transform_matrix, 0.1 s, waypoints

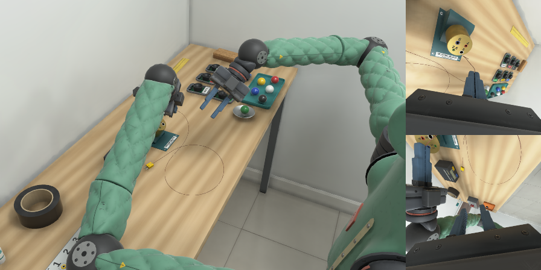R 597 -248 204, 34 70 -63, -85 -7 -53, 30. L 743 -303 130, 12 -55 -83, 13 -82 56, 0. Camera 254 610 834, 30 -73 -62, -91 -41 4
right matrix: 0.414 -0.846 0.335 0.597 -0.708 -0.067 0.703 -0.248 -0.572 -0.528 -0.627 0.204; gripper: 0.030
left matrix: 0.984 0.132 0.116 0.743 0.174 -0.815 -0.552 -0.303 0.022 0.564 -0.826 0.130; gripper: 0.000

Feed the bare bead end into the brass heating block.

right matrix: 0.414 -0.846 0.337 0.598 -0.710 -0.068 0.701 -0.248 -0.570 -0.529 -0.628 0.203
left matrix: 0.993 0.093 0.073 0.743 0.118 -0.817 -0.564 -0.303 0.008 0.569 -0.822 0.130; gripper: 0.003
